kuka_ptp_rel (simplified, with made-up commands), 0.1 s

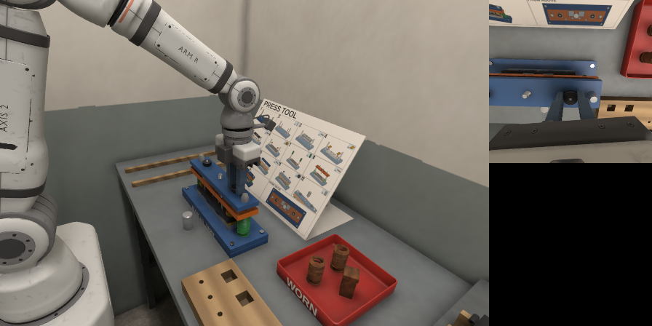R joints 5 9 116 0 55 168, 482 -35 144, 0 0 -100, 13 -99 0, 24. Torso joints 410. Base. Camera 187 -529 490, 48 76 -44, 85 -52 4

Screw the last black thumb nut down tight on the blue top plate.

GRIP(39.3)
